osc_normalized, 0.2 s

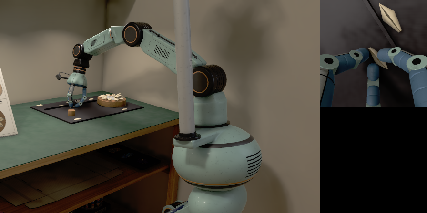R 609 109 25, -11 28 -95, 38 -87 -31, 15, tips 0 -16 147, 13 8 146, -13 7 146. Base. Camera -804 1252 518, 60 -76 -25, -77 -63 9

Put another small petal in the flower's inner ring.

[0.001, 0.000, -0.013, 0.000, 0.000, 0.000, 0.79, 0.000, 0.000, 0.000, 0.008, 0.000, 0.004, 0.000, 0.000, 0.000, 0.000, 0.000, 0.000]
